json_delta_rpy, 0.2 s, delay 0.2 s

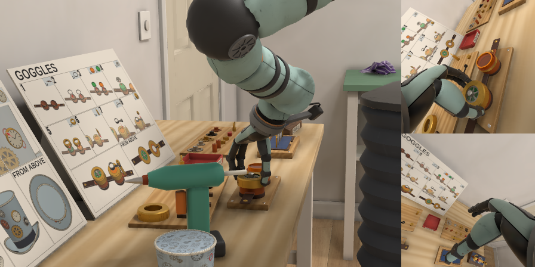R 405 2 406, 0 0 -100, 100 0 0, 81, tips 13 -10 103, 18 89 104, 3 90 105. L 334 173 50, 0 0 -100, -97 23 0, 50, tips 13 -8 105, 20 -71 106, 5 -70 105. Camera -214 1082 374, 57 -79 -22, -81 -58 -3

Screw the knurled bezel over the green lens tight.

{"left": {"position": {"x": -0.3, "y": 0.0, "z": -0.6}, "rotation": {"roll": 0.0, "pitch": 0.0, "yaw": -16.5}, "grip": 0.42, "thumb": {"thumb_x": 0.2, "thumb_y": -1.1, "thumb_z": -0.8}, "index": {"index_x": 0.1, "index_y": 1.1, "index_z": -1.0}, "middle": {"middle_x": 0.0, "middle_y": 1.4, "middle_z": -1.1}}}
